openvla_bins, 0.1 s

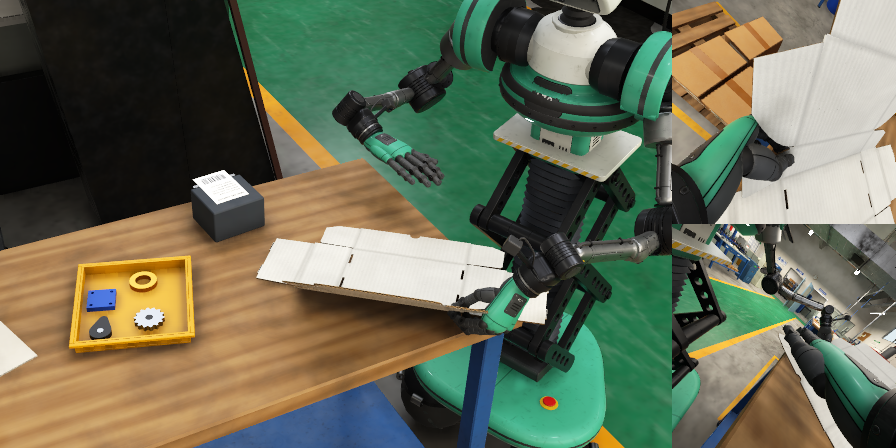R 160 -80 1994, 27 92 28, 64 4 -76, 30, tips 56 103 74, 27 143 96, 4 153 102, -18 145 97, -40 124 84. L 223 157 1646, -65 6 76, 25 -92 29, 0, tips 19 -43 123, 22 -55 125, 8 -52 125, -12 -48 120, -28 -52 109. Base. Camera 1973, 2 -82 -57

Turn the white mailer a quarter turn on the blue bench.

128 128 128 128 128 128 79 128 128 128 128 128 128 128 128 128 128 128 128 128 128 128 124 129 126 126 137 135 0 128 128 128 128 128 128 128 128 128 128 129 127 128 128 128 128 128 128
